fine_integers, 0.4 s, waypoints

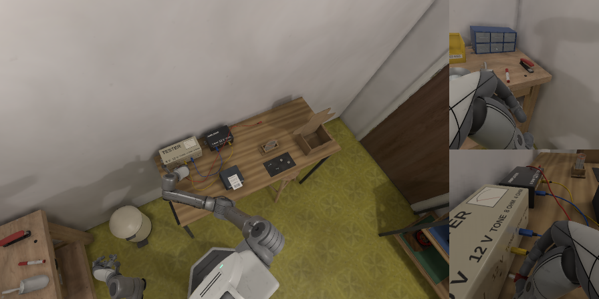R 723 -229 46, 55 -4 -83, -26 -96 -13, 0, tips 18 38 122, 20 58 123, 7 49 68, -11 47 60. L 523 332 200, 59 -34 -73, -49 -87 1, 7, tips 17 -33 122, 18 -68 124, 7 -46 80, -11 -43 71. Base. Camera 141 -26 1521, 30 -31 -90, -66 -75 4
72341,-22930,4598,-29248,4541,-8879,0,1753,3754,12212,2010,5787,12251,673,4904,6776,-1132,4698,6026,52329,33155,20029,26670,-7012,10433,740,1685,-3347,12229,1825,-6769,12410,701,-4646,8000,-1102,-4324,7094,0,0,0

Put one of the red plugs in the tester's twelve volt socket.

72645,-22955,3705,-29212,4487,-8900,0,1453,5154,11712,2310,4386,11351,673,4904,6676,-1056,4695,5969,52319,33155,20031,26664,-7014,10436,724,1661,-3277,12205,1824,-6736,12405,697,-4656,7981,-1101,-4315,7087,5,-15,2
